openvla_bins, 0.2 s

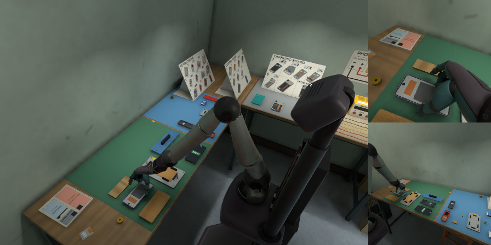R -220 311 1131, -26 92 29, -86 -36 37, 58, tips 15 -3 124, 15 96 126, 6 44 75, -10 40 66, -21 39 60. Base. Camera 1012, 5 -78 -62

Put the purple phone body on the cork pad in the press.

128 128 128 128 128 128 154 128 128 128 128 128 128 128 128 128 128 128 128 128 128 128 128 128 128
